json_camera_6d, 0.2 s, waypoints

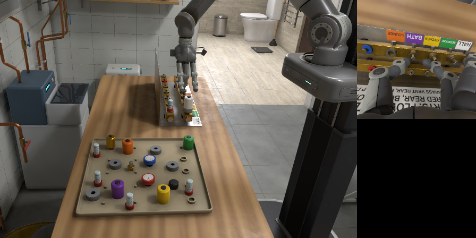R 20 -171 1528, -6 90 43, 20 43 -88, 32, tips 0 -29 176, 30 120 161, 0 26 178, -30 119 162. Base. Camera 677, 6 -88 -47
{"arm": {"position": [0.020, -0.171, 1.528], "rotation": [0.979, -0.035, 0.202, 0.198, 0.427, -0.882], "gripper": 0.032, "thumb": [0.000, -0.029, 0.176], "index": [0.030, 0.120, 0.161], "middle": [0.000, 0.026, 0.178], "ring": [-0.030, 0.119, 0.162]}, "base": [0.000, 0.000, 0.000]}

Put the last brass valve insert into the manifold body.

{"arm": {"position": [0.017, -0.176, 1.486], "rotation": [0.975, -0.047, 0.215, 0.214, 0.433, -0.875], "gripper": 0.033, "thumb": [0.000, -0.030, 0.176], "index": [0.030, 0.124, 0.157], "middle": [0.000, 0.027, 0.178], "ring": [-0.030, 0.124, 0.158]}, "base": [0.000, 0.000, 0.000]}
